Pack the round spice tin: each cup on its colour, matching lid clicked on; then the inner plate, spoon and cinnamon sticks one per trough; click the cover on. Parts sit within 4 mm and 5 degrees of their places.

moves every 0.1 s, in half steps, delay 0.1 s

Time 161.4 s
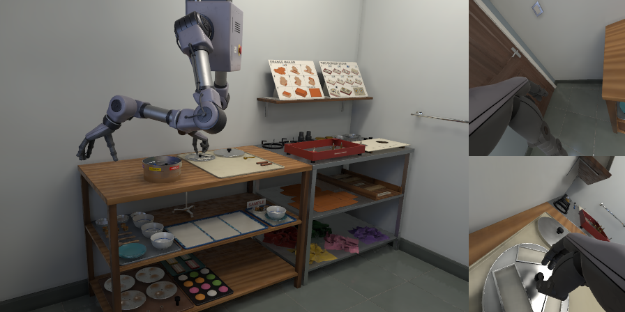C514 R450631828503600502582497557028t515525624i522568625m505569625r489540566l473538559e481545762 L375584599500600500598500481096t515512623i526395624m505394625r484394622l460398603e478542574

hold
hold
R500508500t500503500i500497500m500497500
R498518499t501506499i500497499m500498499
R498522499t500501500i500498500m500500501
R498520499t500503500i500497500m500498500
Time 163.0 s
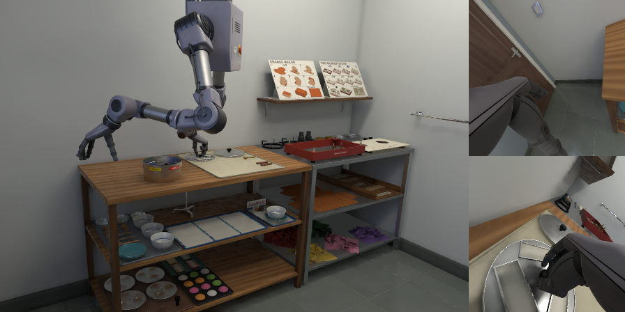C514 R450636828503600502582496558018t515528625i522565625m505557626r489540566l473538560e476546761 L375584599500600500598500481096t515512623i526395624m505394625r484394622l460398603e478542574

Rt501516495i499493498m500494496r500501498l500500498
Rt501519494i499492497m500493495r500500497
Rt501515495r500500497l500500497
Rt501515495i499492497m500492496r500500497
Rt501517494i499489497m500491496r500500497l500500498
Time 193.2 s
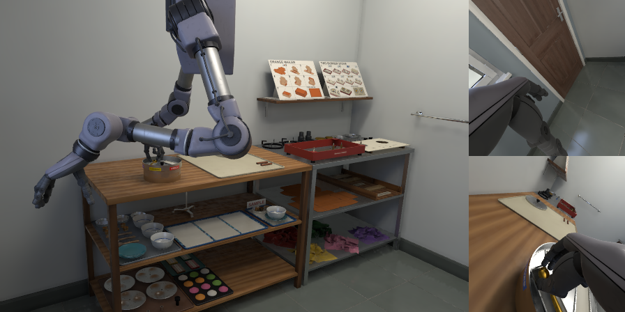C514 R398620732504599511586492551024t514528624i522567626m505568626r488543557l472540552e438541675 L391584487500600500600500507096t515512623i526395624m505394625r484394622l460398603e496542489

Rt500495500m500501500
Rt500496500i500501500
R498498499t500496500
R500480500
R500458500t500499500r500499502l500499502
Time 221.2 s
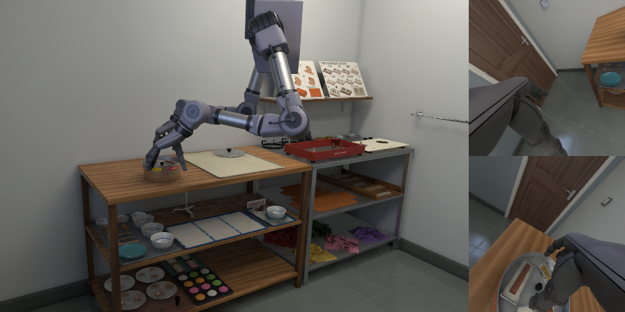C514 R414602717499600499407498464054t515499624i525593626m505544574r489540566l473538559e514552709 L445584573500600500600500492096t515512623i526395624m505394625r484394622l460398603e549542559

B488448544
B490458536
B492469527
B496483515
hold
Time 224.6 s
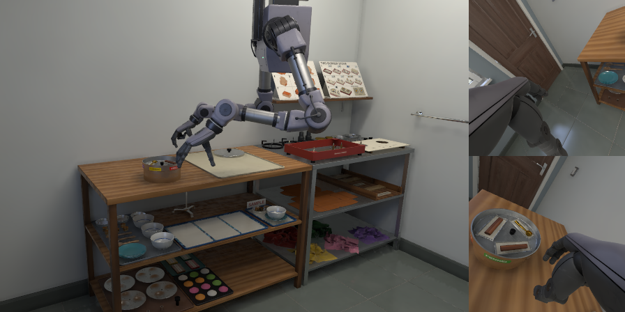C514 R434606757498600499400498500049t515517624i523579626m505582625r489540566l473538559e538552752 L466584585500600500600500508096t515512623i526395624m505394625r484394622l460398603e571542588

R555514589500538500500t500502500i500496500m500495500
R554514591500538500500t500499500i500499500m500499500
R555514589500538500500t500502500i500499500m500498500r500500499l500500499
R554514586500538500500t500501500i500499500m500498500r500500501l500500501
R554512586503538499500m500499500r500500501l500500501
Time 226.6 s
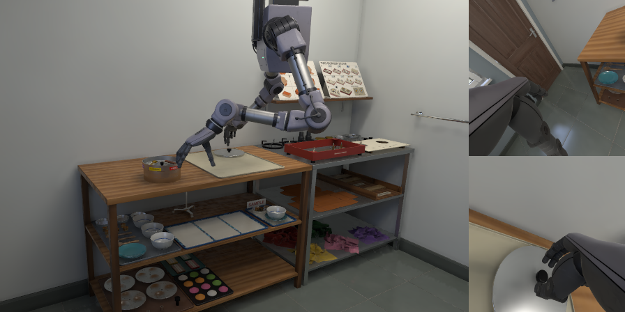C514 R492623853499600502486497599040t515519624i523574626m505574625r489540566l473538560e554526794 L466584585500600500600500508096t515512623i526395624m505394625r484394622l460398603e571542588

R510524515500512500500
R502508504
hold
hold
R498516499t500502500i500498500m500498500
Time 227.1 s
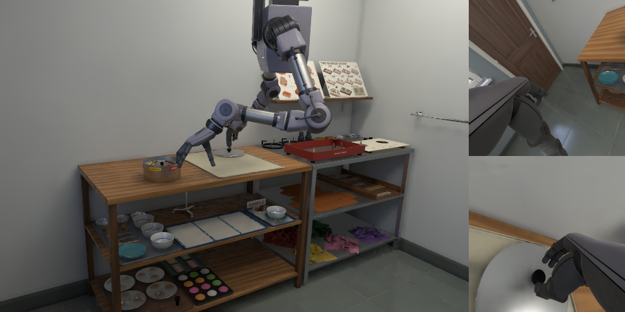C514 R494627856499600502493498600040t515519624i523574626m505574625r489540566l473538560e549530791 L466584585500600500600500508096t515512623i526395624m505394625r484394622l460398603e571542588

R499528502501500498500t500504499i500497499
R500530500t501517496i499491498m500492497r500500498l500500498
R500522500t500502500i500497500m500497500r500500499l500499500
R500512500i500500501l500500501
Rt500508499i500497500m500497500r500500499l500500499
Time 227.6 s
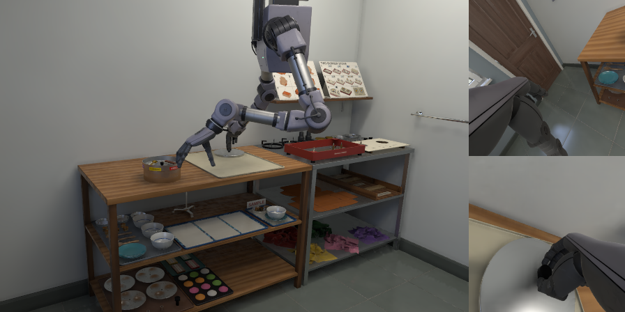C514 R494633856500600503493497600027t516527623i522568625m505569625r489540565l473537559e544535787 L466584585500600500600500508096t515512623i526395624m505394625r484394622l460398603e571542588

Rt502523493i499489497m500489496r500500497l500500497
Ri499489497m500489496
Rt503529488i499484495m500484494r500500497l500500498
Rt504533485i499482494m500482492r500500497l500500498
Rt504534484i498480493m500481492l500500498
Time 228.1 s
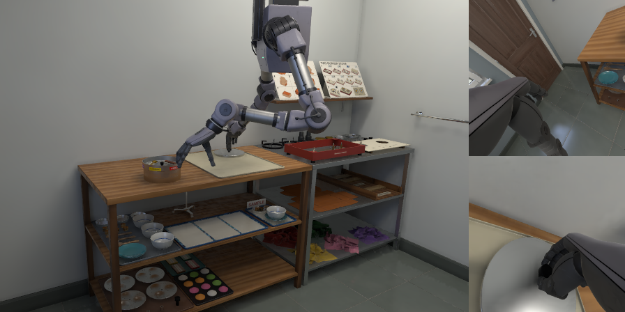C514 R494633856500600503493497600021t515531623i522566625m505567624r489540561l473537556e544535786 L466584585500600500600500508096t515512623i526395624m505394625r484394622l460398603e571542588

Rm500480492r500501497l500500498
Rl500501498
Rt505534484r500501497l500501498
R500496500
R500474500
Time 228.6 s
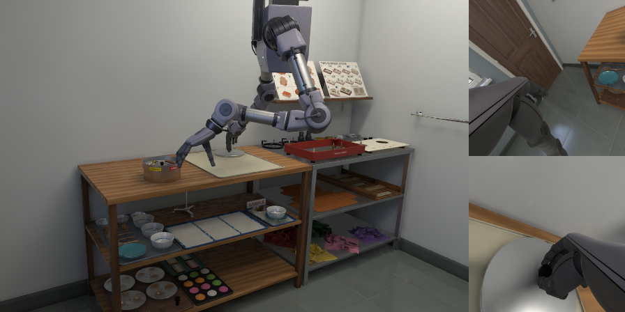C514 R494633856500600503493497600021t515531623i522566625m505567625r488541557l473538553e544535786 L466584585500600500600500508096t515512623i526395624m505394625r484394622l460398603e571542588

R496450495500496500500r500501499l500501499
R482434476500484500500
R464430450500472500500
R448448426500464500500t504535484r500501500l500501499
R438470414497462501500
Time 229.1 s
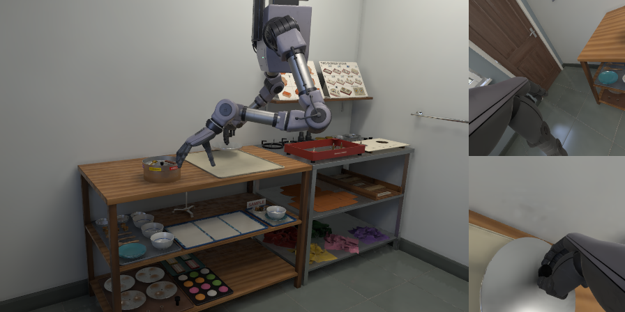C514 R489618848500600504479496598021t515531623i522566625m505566625r488542556l472539552e555525794 L466584585500600500600500508096t515512623i526395624m505394625r484394622l460398603e571542588

R434482410497462501500
R436482411500462500500
R436482411500464500500
R438484412500464500500
R434484410499462502500
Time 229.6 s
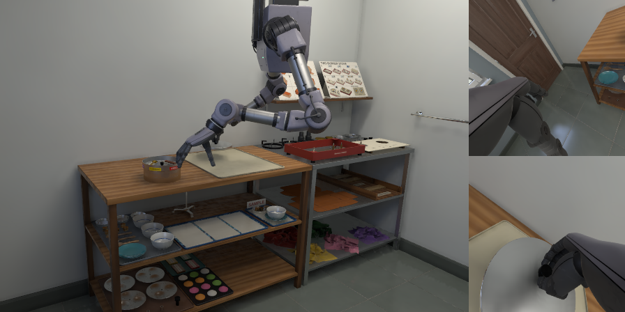C514 R472613824499600503447497585021t515531623i522566625m505566625r488543556l472540551e558527791 L466584585500600500600500508096t515512623i526395624m505394625r484394622l460398603e571542588

R434484410497462501500
R437484413498464499500
R434482410500462500500
R434482410499462502500
R437484413499464502500
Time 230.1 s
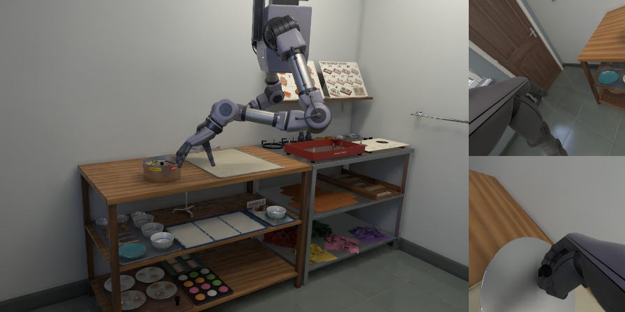C514 R454609799498600503421497561021t515531623i522566625m505566625r488543556l472540551e554537780 L466584585500600500600500508096t515512623i526395624m505394625r484394622l460398603e571542588

R437484413500464500500
R434482410500462500500
R434482410498462499500
R438482412498464499500
R436482411499464502500
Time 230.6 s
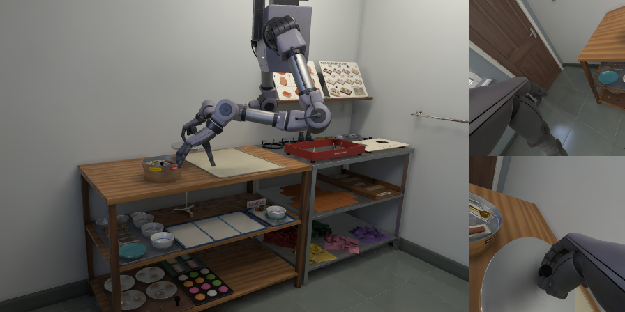C514 R437605775498600501405498530021t515531623i522566625m505566625r488543556l472540551e544548765 L466584585500600500600500508096t515512623i526395624m505394625r484394622l460398603e571542588

R436484411500462500500
R437484413500462500500
R435482412500462500500
R436482411500464500500
R436484411500464500500
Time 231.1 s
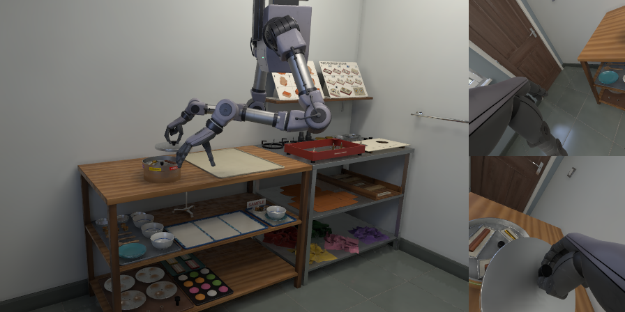C514 R419600750497600501400497495021t515531623i522566625m505566625r488543556l472540551e527553747 L466584585500600500600500508096t515512623i526395624m505394625r484394622l460398603e571542588

R438490414500464500500
R443498422499466502500
R454514439499472502500
R472524461500480500500
R487518479
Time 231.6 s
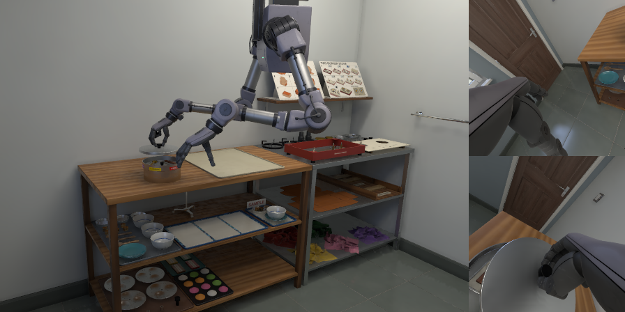C514 R405601730497600500406497466021t515531623i522566625m505566625r488543556l472540551e510551733 L466584585500600500600500508096t515512623i526395624m505394625r484394622l460398603e571542588

hold
hold
hold
hold
R526516478
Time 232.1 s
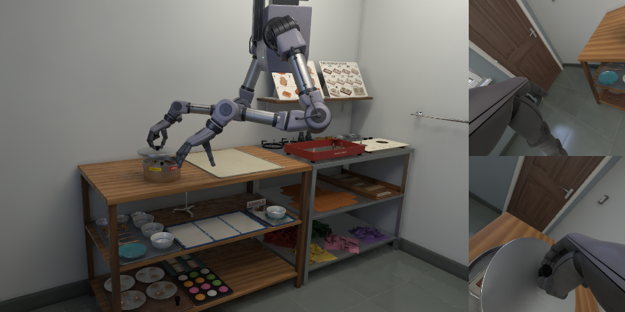C514 R404603728497600500407497464021t515531623i522566625m505566625r488543556l472540551e507550732 L466584585500600500600500508096t515512623i526395624m505394625r484394622l460398603e571542588

R549532459502498501500
R540536465
R513530489502500501500
R496522502
R500518500
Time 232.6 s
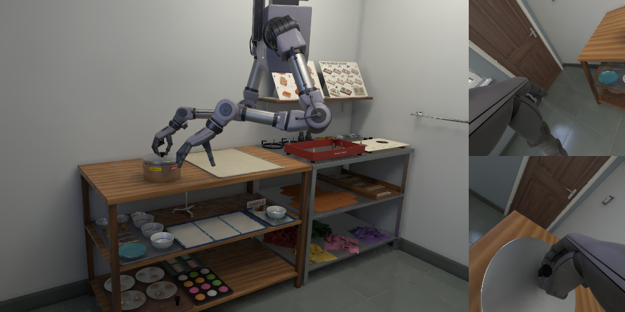C514 R411610723496600501407497464021t515531623i522566625m505566625r488543556l472540551e514552727 L465584585500600500600500508096t515512623i526395624m505394625r484394622l460398603e571542588

R501516498
R500514500i499482494m500481491
R503516502
R508520502
R515530502
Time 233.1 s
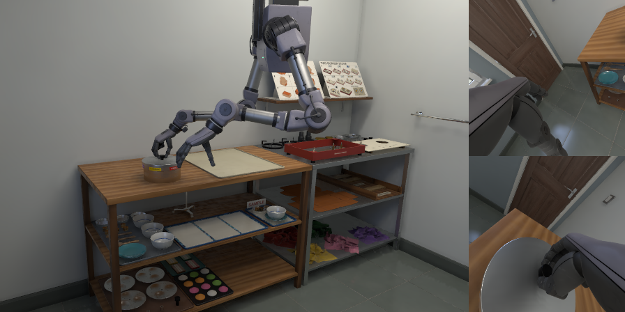C514 R411613722496600501407496464021t515531623i522566625m505566625r488543556l472540551e514552727 L465584585500600500600500508096t515512623i526395624m505394625r484394622l460398603e571542588

R520538502
R520540502
R520540502
hold
hold
R511520501
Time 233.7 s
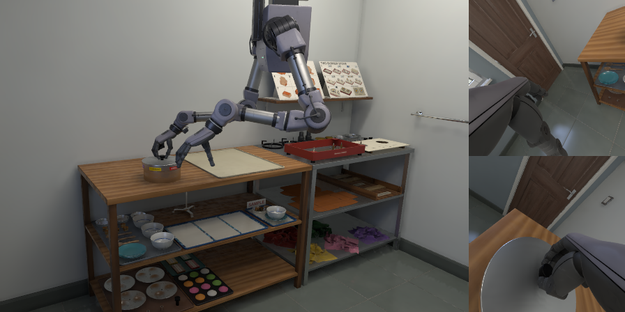C514 R411614722494600501407495464021t515531623i522566625m505567624r488543556l472540551e515552727 L465584585500600500600500508096t515512623i526395624m505394625r484394622l460398603e571542588

R502502501
R499496502
R499494502
hold
hold
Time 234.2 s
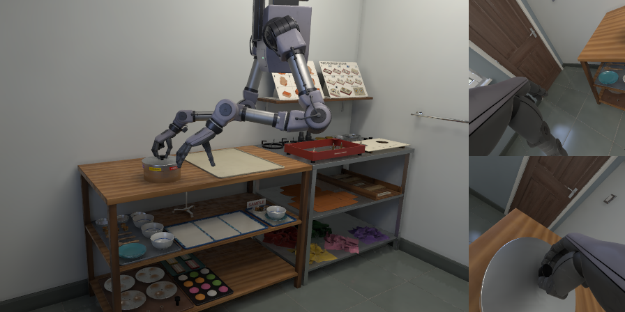C514 R411614722497600501407497463021t515531623i522566625m505567624r488543556l472540551e513552727 L466584585500600500600500508096t515512623i526395624m505394625r484394622l460398603e571542588

hold
R499500502t504530487i499484495m500484494
R499504502t502521492i499489497m500488496
Rt501508498i500496499m500496499
Rt500501500i500501500m500501500
R502502501t500501500
Rt500501500i500501500m500501500
R502500501t500500499i500501500m500501500
R500498500t500498499i500502500m500503500
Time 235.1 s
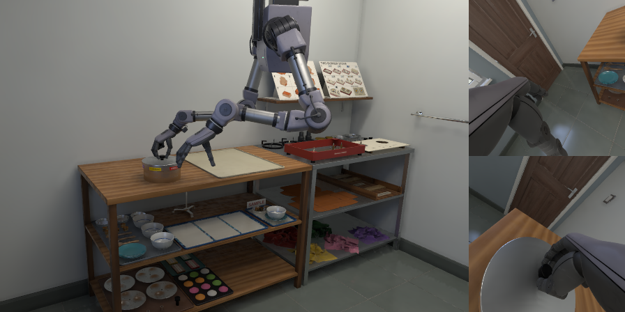C514 R411614722496600501407497464025t515528624i522568625m505569625r488543556l472540551e513552727 L466584585500600500600500508096t515512623i526395624m505394625r484394622l460398603e571542588

R500488500t499493500i501505500m500506500r500499503l500499502
R500474500i501505500r500498506l500498505
R500460500i500503500m500502500r500497507l501498505
R500450500i500499500m500499500r500498506l500499505
R500440500m500498500l500500504
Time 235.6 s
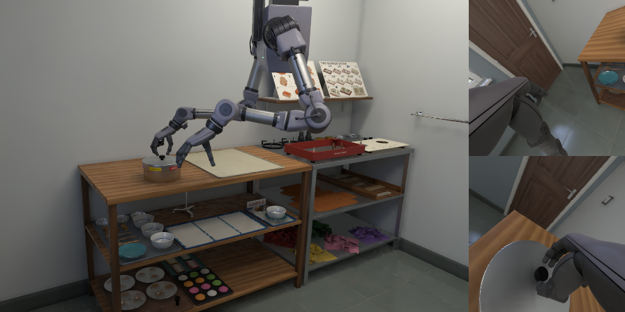C514 R411608723496600501407497464038t515522624i523574625m505574625r489541562l473538555e514552727 L466584585500600500600500508096t515512623i526395624m505394625r484394622l460398603e571542588

R500434500t501497500i500502500m500502500r500500502
R500432500t501493500i501506500m500506500
R500434500i501506500r500500501
R500440500
R500448500
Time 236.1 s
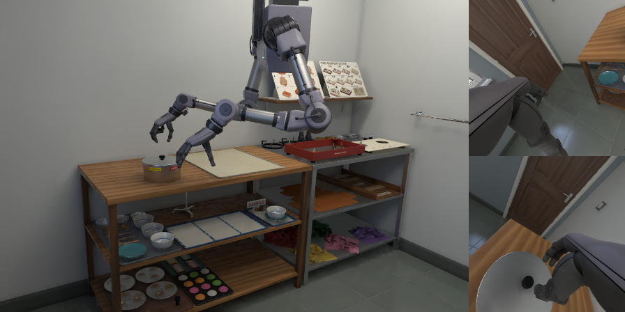C514 R411591723496600501407497464047t515516624i523578625m505578625r489540565l473538559e514552726 L466584585500600500600500508096t515512623i526395624m505394625r484394622l460398603e571542588

R500460500
R500470500
R500484500
hold
hold
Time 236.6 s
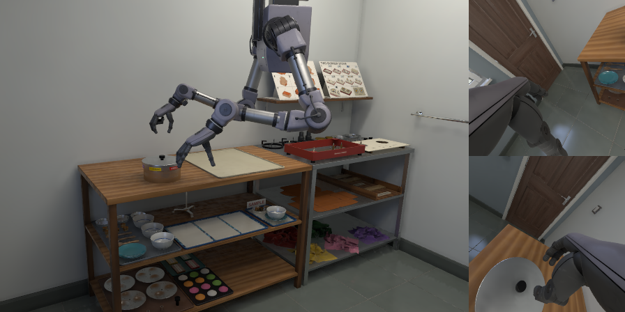C514 R411581723496600501407497464050t515515624i523579625m505579625r489540566l473538559e512551725 L466584585500600500600500508096t515512623i526395624m505394625r484394622l460398603e571542588

hold
hold
hold
hold
hold
